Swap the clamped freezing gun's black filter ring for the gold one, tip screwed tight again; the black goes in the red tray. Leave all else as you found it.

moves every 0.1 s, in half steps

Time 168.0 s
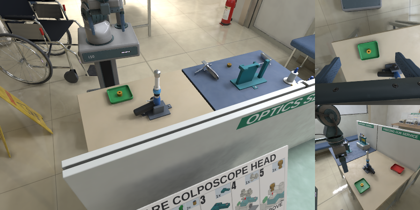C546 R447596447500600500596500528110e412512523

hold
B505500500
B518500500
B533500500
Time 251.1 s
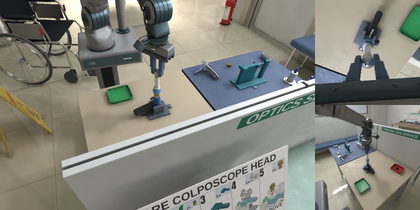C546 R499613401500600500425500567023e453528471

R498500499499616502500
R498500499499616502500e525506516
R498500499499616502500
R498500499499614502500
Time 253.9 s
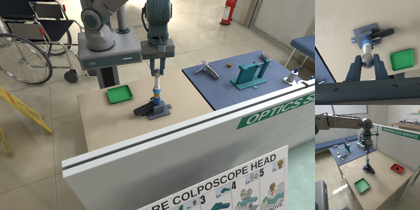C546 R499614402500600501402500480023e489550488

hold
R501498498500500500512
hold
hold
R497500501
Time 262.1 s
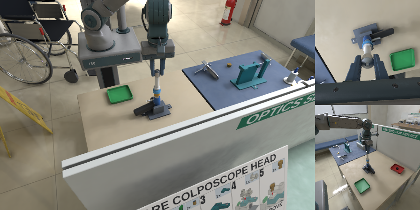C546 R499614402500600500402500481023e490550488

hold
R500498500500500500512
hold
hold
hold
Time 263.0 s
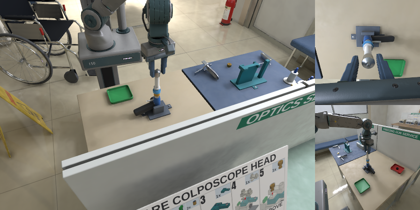C546 R499614401500600500418500443035e486546488

R498500499500384500500
R500500500500384500500
R498498499500386500500
R499500502500386500500e472476489
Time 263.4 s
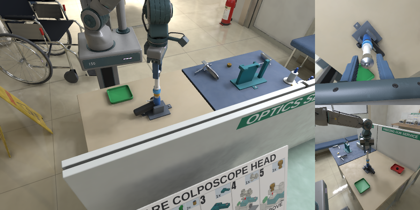C546 R499614401500600500486500401035e480540486

R500500500502384501500
R500500500502384501500
R500498500501386498500
R500500500501386498500e472482489
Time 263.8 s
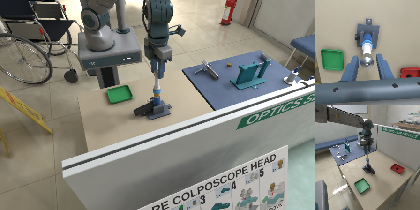C546 R499614401500600500563500422035e473536483

R500500500500386500500
R500500500500384500500
R497500501502384501500
R498500499500386500500
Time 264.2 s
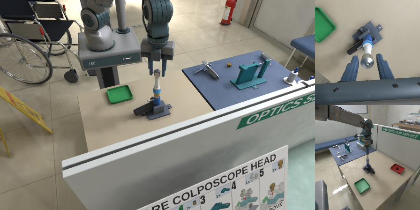C546 R499614402500600500600500494035e467533480

R501500498500386500500e477490487
R500498500500384500500
R499500502502384501500
R500500500503386499500
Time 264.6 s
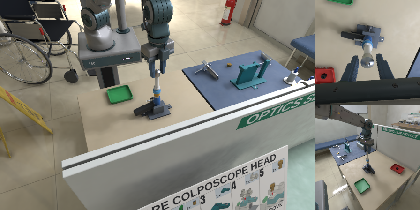C546 R499614401500600500573500569035e462531477

R500500500501386498500e479494488
R498500499500384500500
R499500502500384500500
R500498500500386500500
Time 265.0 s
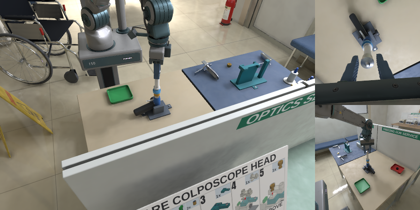C546 R499614401500600500499500600035e458529474

R498500499501386498500
R500500500501384498500e484498488
R500500500500384500500
R502500501500386500500
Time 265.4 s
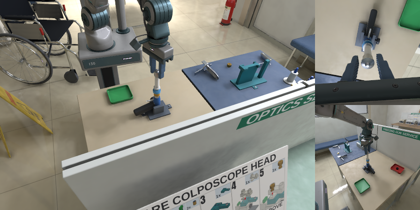C546 R499614401500600500426500567035e454529471

R500500500500386500500
R498500499501386498500
R500498500501384498500
R500498500501384498500e484498488
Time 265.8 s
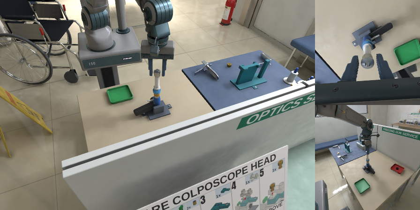C546 R499614401500600500400500492035e449529468

R500500500500410500500
R500502500500454500500
hold
hold
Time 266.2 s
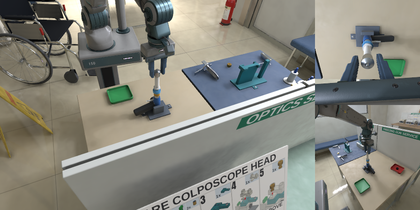C546 R499614401500600500412500452035e448528467

R500498500500500500465
hold
hold
hold
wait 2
